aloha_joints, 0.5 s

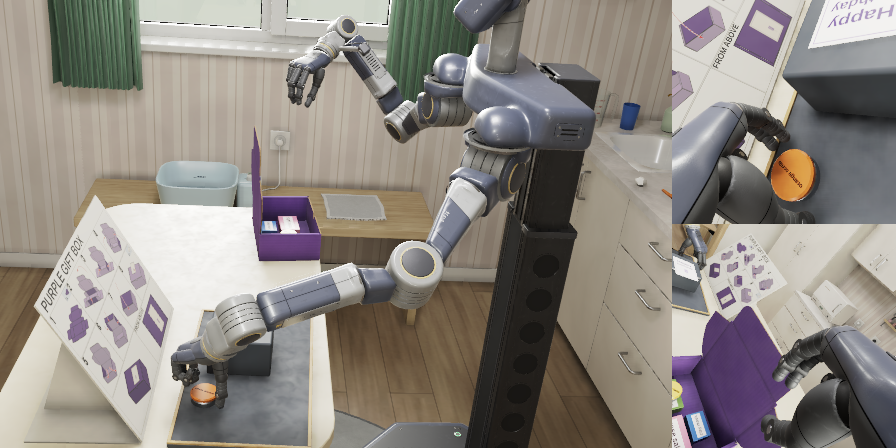R joints 78 67 -35 88 105 -101 -40, 420 -380 1177, 22 27 -94, 61 71 35, 34, tips 15 22 124, 23 71 125, 6 72 125, -10 40 65, -21 39 59. L joints 46 69 -66 27 97 -71 -79, 607 423 876, 0 0 -100, -66 75 0, 71, tips 15 -4 124, 24 -90 125, 6 -90 125, -10 -40 66, -21 -39 60. Torso joints 608. Base. Camera 519 1554 1747, -10 -90 -43, -99 7 7
[0.810, 1.204, -1.159, 0.467, 1.686, -1.244, -1.387, 0.74, 0.015, -0.004, 0.124, 0.024, -0.090, 0.125, 0.006, -0.090, 0.125, -0.010, -0.040, 0.066, -0.021, -0.039, 0.060, 1.354, 1.169, -0.609, 1.532, 1.831, -1.769, -0.691, 0.35, 0.015, 0.022, 0.124, 0.023, 0.071, 0.125, 0.006, 0.072, 0.125, -0.010, 0.040, 0.065, -0.021, 0.039, 0.059, 0.608, 0.000, 0.000, 0.000]

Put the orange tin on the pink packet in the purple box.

[0.800, 1.198, -1.153, 0.445, 1.685, -1.236, -1.404, 0.66, 0.015, -0.008, 0.124, 0.024, -0.086, 0.125, 0.006, -0.086, 0.125, -0.010, -0.040, 0.066, -0.021, -0.039, 0.060, 1.354, 1.169, -0.609, 1.531, 1.831, -1.769, -0.690, 0.35, 0.015, 0.023, 0.124, 0.023, 0.070, 0.125, 0.006, 0.072, 0.125, -0.010, 0.040, 0.066, -0.021, 0.039, 0.058, 0.608, 0.000, 0.000, 0.000]
